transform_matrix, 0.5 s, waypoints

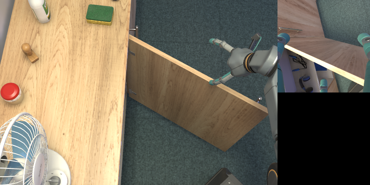R 534 -320 770, 55 -6 -83, -83 9 -56, 142, tips 0 -80 147, 69 40 147, -69 40 147. Camera 341 237 1779, 28 -25 -93, -67 -74 0
matrix: -0.108 -0.825 0.554 0.534 -0.994 0.089 -0.060 -0.320 0.000 -0.558 -0.830 0.770; gripper: 0.142; thumb: 0.000 -0.080 0.147; index: 0.069 0.040 0.147; middle: -0.069 0.040 0.147

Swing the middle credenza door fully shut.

matrix: -0.109 -0.823 0.558 0.554 -0.994 0.088 -0.065 -0.388 0.005 -0.561 -0.827 0.730; thumb: 0.000 -0.081 0.147; index: 0.069 0.040 0.146; middle: -0.069 0.040 0.146
